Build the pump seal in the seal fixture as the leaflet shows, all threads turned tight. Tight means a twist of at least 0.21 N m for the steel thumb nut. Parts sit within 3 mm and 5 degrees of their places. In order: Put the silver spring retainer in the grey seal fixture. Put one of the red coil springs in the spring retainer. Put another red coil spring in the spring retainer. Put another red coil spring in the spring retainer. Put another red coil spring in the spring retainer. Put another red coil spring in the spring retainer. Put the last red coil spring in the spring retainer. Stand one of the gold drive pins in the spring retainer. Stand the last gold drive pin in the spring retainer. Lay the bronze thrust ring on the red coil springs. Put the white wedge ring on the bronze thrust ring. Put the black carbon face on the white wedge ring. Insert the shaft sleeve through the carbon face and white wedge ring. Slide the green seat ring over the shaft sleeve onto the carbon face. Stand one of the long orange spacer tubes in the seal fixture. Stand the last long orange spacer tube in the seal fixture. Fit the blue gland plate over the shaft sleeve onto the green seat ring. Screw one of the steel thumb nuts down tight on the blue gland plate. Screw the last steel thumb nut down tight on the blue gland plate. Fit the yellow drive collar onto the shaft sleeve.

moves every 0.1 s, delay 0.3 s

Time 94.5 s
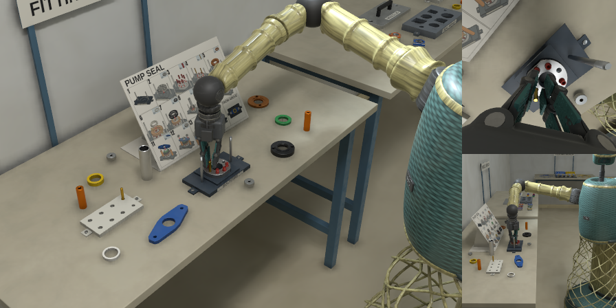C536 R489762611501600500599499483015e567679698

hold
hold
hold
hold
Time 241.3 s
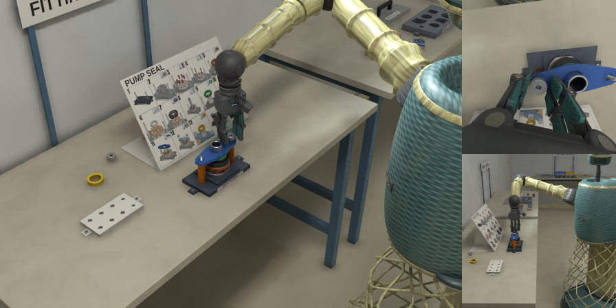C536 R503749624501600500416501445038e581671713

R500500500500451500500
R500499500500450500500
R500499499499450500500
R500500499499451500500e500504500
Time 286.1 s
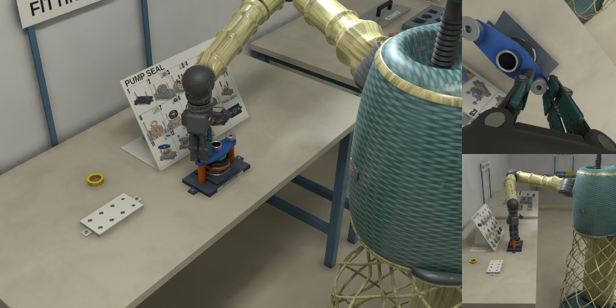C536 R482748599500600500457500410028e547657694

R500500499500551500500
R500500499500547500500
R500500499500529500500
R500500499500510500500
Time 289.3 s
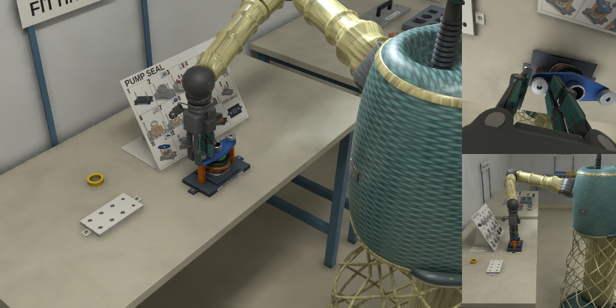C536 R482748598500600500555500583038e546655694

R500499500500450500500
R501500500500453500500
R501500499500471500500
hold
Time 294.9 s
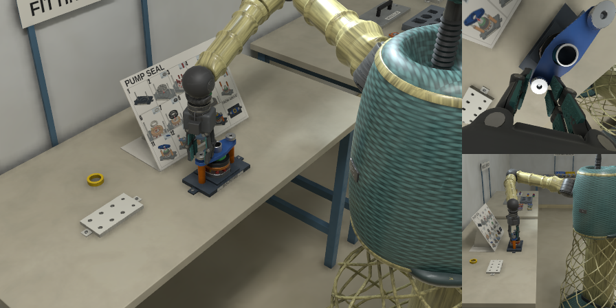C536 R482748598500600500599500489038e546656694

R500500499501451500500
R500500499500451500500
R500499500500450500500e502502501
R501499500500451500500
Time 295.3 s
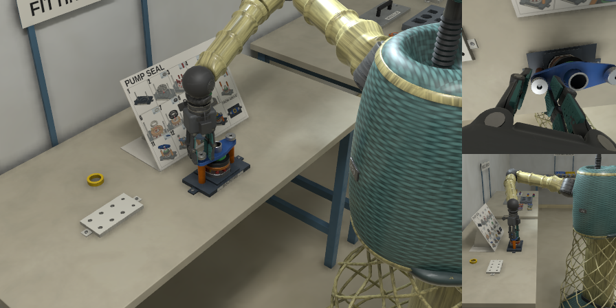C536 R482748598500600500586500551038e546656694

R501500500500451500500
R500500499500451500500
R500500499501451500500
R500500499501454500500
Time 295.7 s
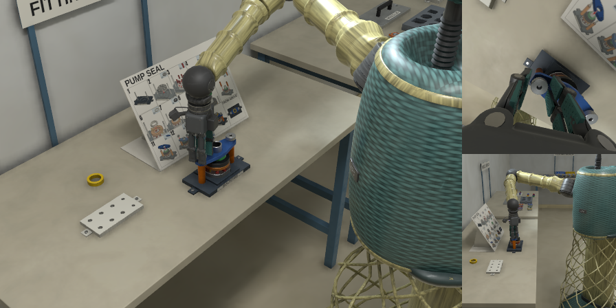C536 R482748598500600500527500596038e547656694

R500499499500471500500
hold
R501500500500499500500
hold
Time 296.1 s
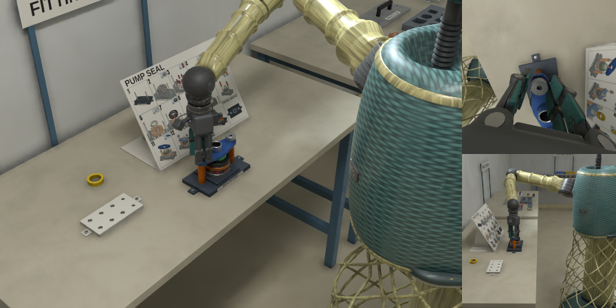C536 R482748598500600500457500590038e546655694

R500500499500501500487
R500499499500504500500
R500499499500510500500e500503500
R500499499500526500500
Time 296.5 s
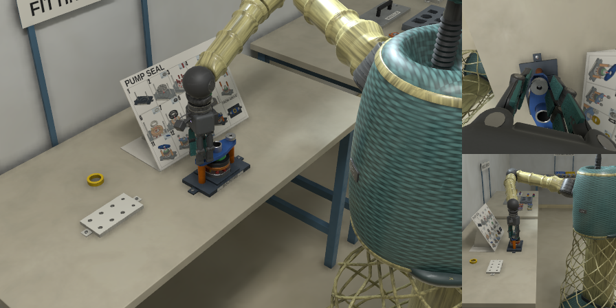C536 R482748598500600500457500590036e546655694

R500499499500542500500
R500499499500549500496
R500499499500547500500
R500499499500535500500
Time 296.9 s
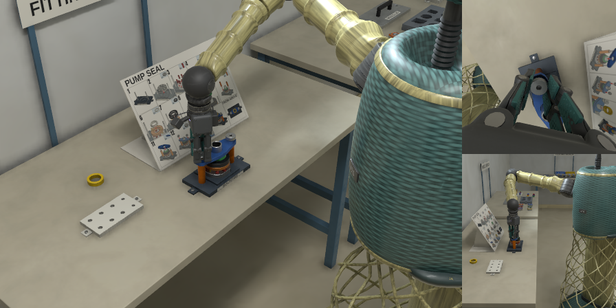C536 R482748599500600500493500600028e546655694

R500499499500523500500
R500499498500517500500
R500499498500516500500e500504501
R500499498500516500500
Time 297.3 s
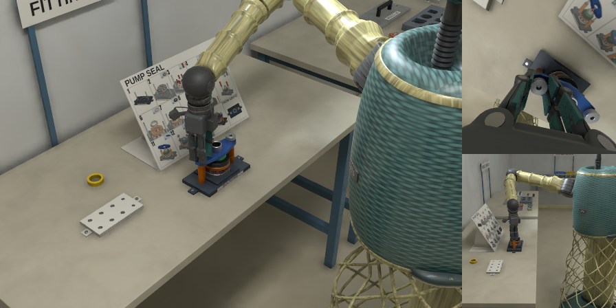C536 R482748599500600500546500589028e546655694

R500499499500519500500
R500499498500530500500
R500499498500542500500
R500499498500548500500
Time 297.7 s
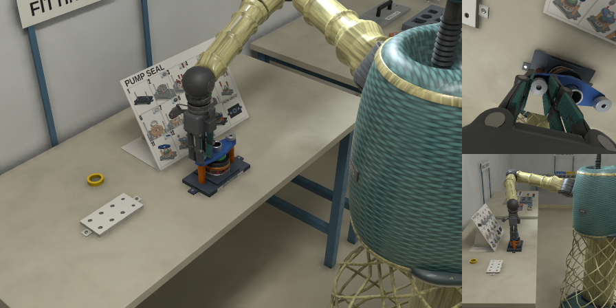C536 R482748599500600500565500576028e546656694

R500499498500546500500
R500499498500535500500
R500499498500524500500
R500499498499517501500
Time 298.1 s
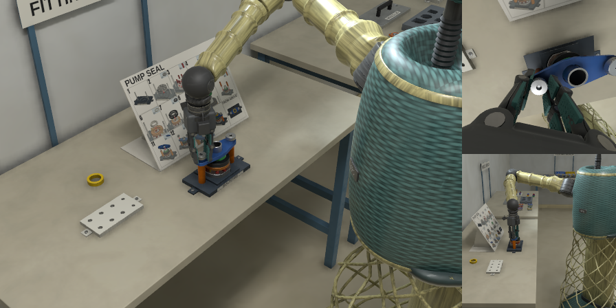C536 R482748599501600500599499515028e546656694

R500499498499516501500
R500499498500516500500
R500499498500518500500
R500499498500530500500e501504501
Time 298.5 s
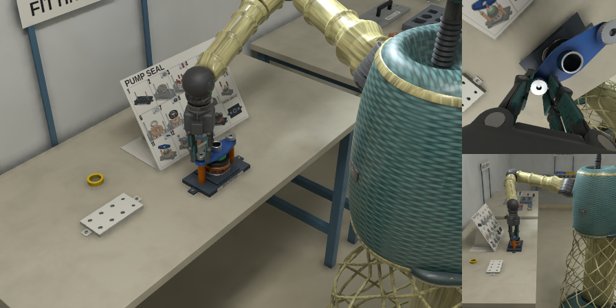C536 R482748599500600500599500483028e546656694

R500499498500542500500
R500499498500548501500
R500499498500547501500
R500499498499535500500
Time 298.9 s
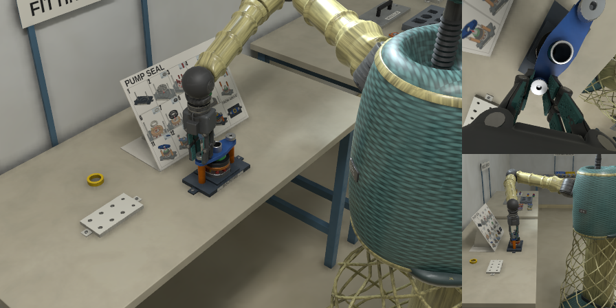C536 R482748599501600500581500441027e546657694

R500499499499523500500
R500499499500517500500
R500499498500516500500
R500499498500516501500
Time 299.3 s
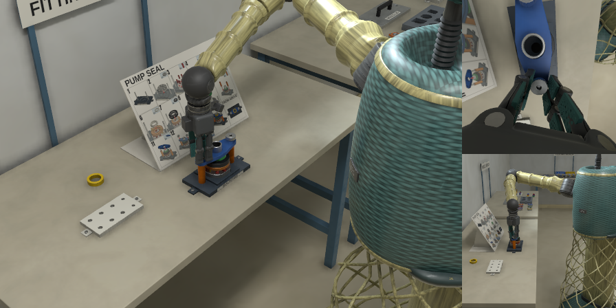C536 R482748599501600500539500408027e547657694

R500499498500519501500
R500499499500530500500
R500499499500539500500
R500499499500527500500
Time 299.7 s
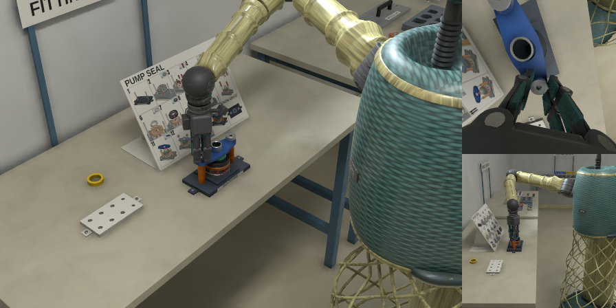C536 R482748599500600500517500401027e547656694

R500499499500509500500
hold
hold
R500499499500496500510
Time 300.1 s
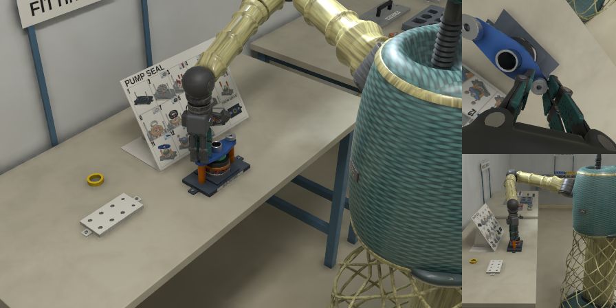C536 R482748599500600500475500403027e547656694

R500499499500489500500e501503501
R500499499500474500500
R500500499500459500500
R500500499500452500500
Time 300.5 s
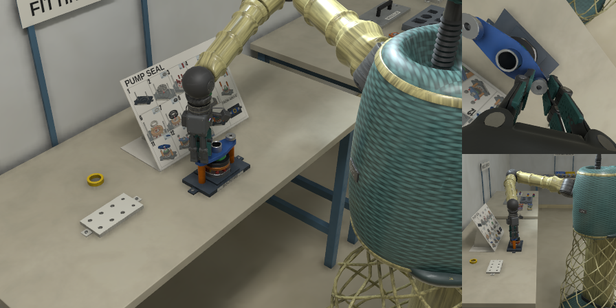C536 R482748598500600500483500402037e547657694

R501500499500451500500
R501500499500451500500
R500499500500451500500e500502500
R500499500500451500500
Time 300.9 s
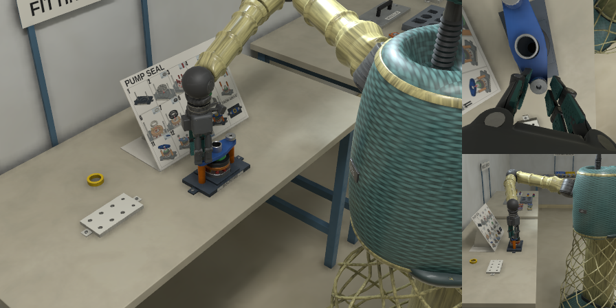C536 R482748598500600500549500413037e546656694

R500500500500451500500
R500500499500451500500
R500500499500451500500
R500499499500451500500
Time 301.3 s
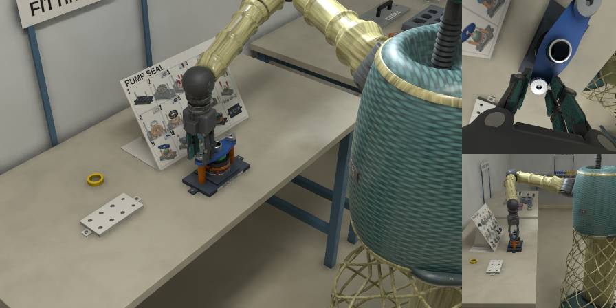C536 R482748598500600500592500461037e547657694

R500499500500450500500
R501500500500451500500e500502499
R501500499501451500500
R500499499500451500500
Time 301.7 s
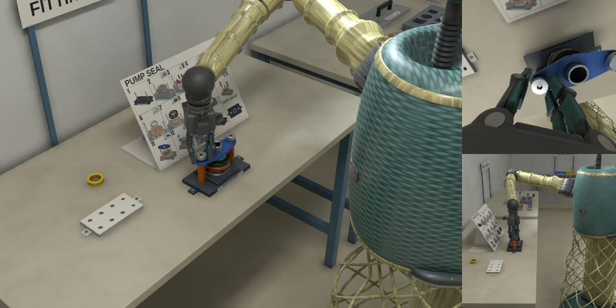C536 R482748598500600500590500544037e546655694

R500499499500451500500
R501500500500452500500
R500500500500451500500e500502500
R500500499500450500500
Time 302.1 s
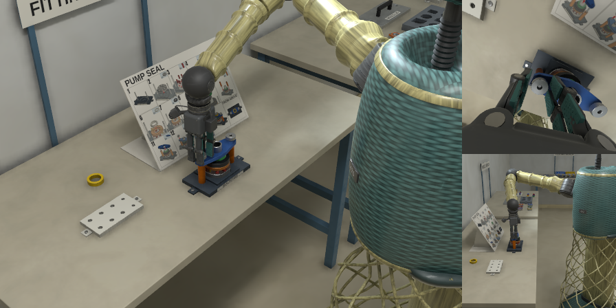C536 R482748598500600500545500590037e546655694

R500500499500455500500
R500499499500472500500
hold
hold
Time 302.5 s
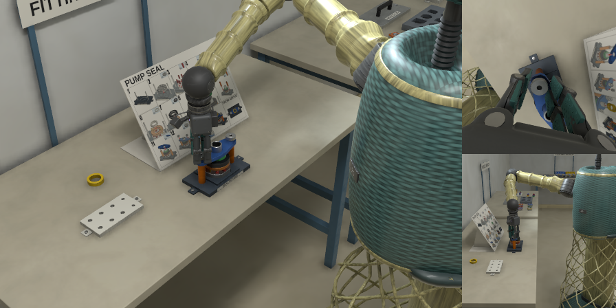C536 R482748598500600500472500596037e546656694

R500500500500500500500
hold
hold
R501499499501504500487
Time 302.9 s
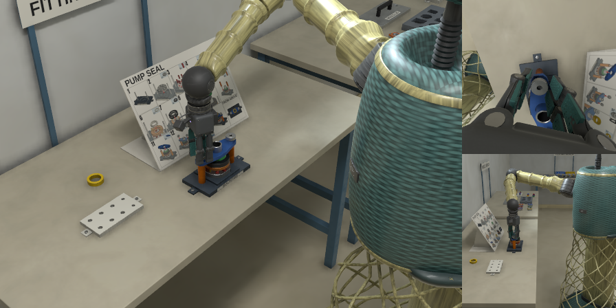C536 R482748598500600500457501590038e546655694

R500499499501510500500
R500500499500526500500
R500500499500542501500
R501500499500548500500
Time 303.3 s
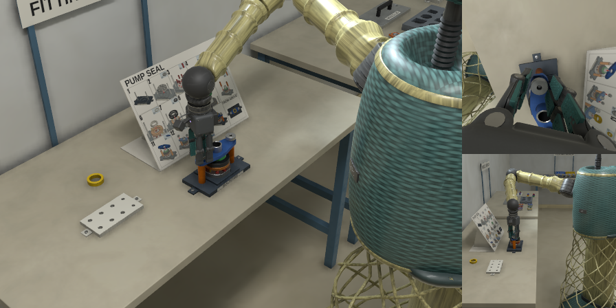C536 R482748598500600500461500592033e546655694

R500500499499547500496e501504501
R500500499500536500500
R500500499500523500500
R500500498500517500500
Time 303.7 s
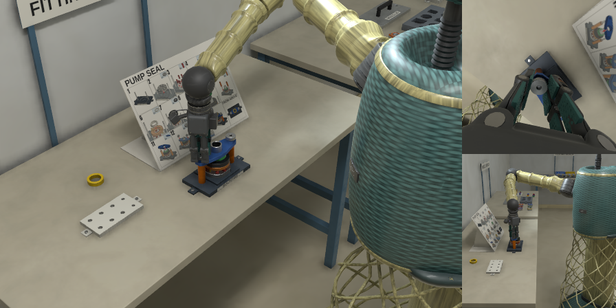C536 R482748599500600500529500596028e546655694

R500500498500517500500
R500500499500517500500
R500500499500518500500
R500500498500530500500
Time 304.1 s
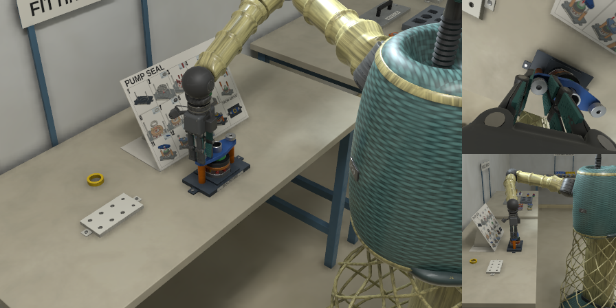C536 R482748599500600500558499582028e546655694

R500500498500543501500
R500500498500548501500e502505502
R500500498499546500500
R500500498499536500500
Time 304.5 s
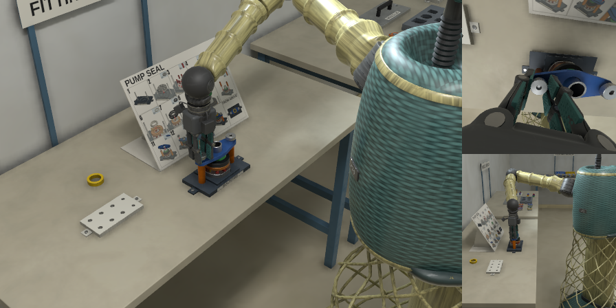C536 R482748599501600500583499555028e546655694

R500500498500523501500
R500500498500517501500
R500500498499517500500
R500500498499516500500
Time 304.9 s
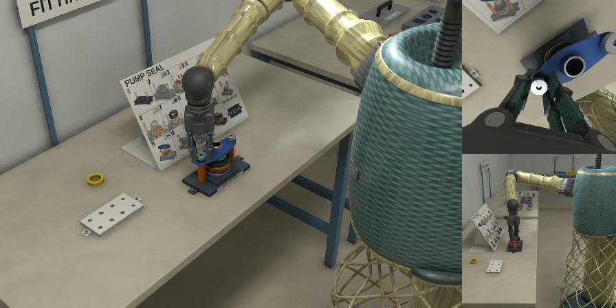C536 R482748599501600500600499498028e546656694

R500500498500518500500
R500500498500530500500
R500500498500543500500
R500500498500548501500
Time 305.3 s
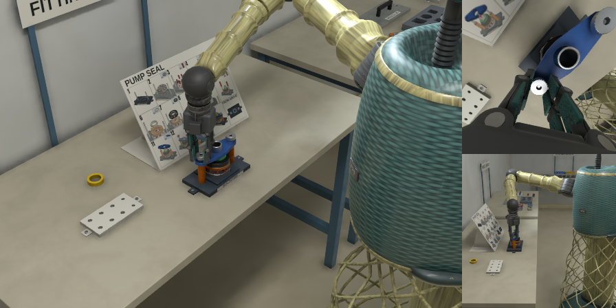C536 R482748599501600500595499469028e546656694

R500500498500550501500
R500500498500550501500e501504501
R500500498500549500500
R500500499499550500500
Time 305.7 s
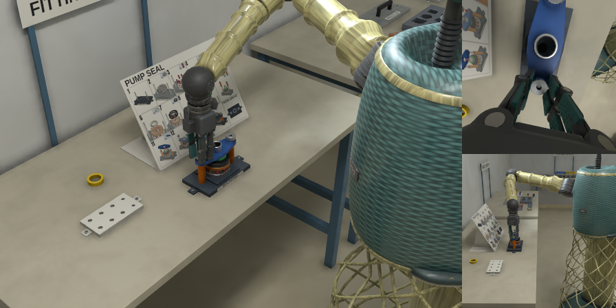C536 R482748599501600500552500415028e546656694

R500500499500546501500
R500500499500529501500
hold
hold
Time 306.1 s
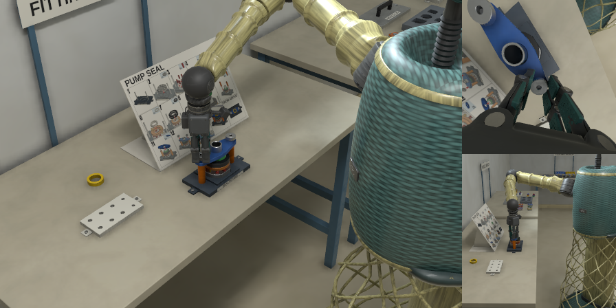C536 R482748599500600500481500402028e547657694

hold
R500500499500496500510
R500500499500489500500
R500500499500474500500
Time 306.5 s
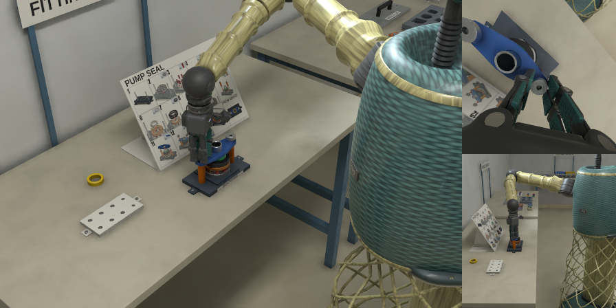C536 R482748599500600500473500404028e547657694

R500499499500459500500
R500499499500452500500
R500500499500451500500e501502501
R500500500500451500500
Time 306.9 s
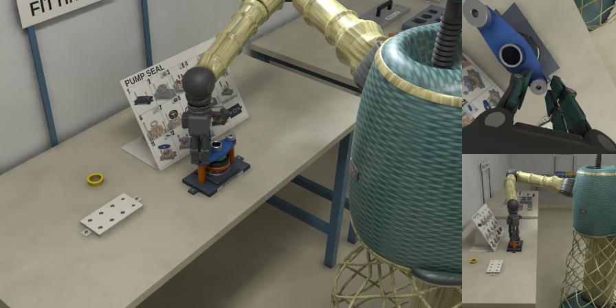C536 R482748598500600500511500401038e546656694

R501500500500451500500
R500500499500450500500
R500500499500451499500
R500499500500451500500
